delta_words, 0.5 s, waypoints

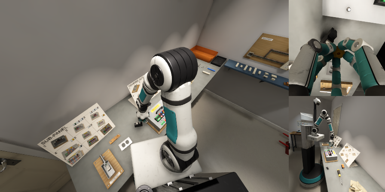R -13 773 378, 0 100 -1, -1 -1 -100, 19, tips 0 -16 146, 18 -7 147, 12 17 147, -11 12 146, -13 -5 145. Base. Camera 921, 0 77 64, 100 0 0

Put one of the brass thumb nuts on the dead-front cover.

R right 47 down 8 away 31 ccw 1 close 15t500519488i470514477m482473479r521479481l522507485 B500500500
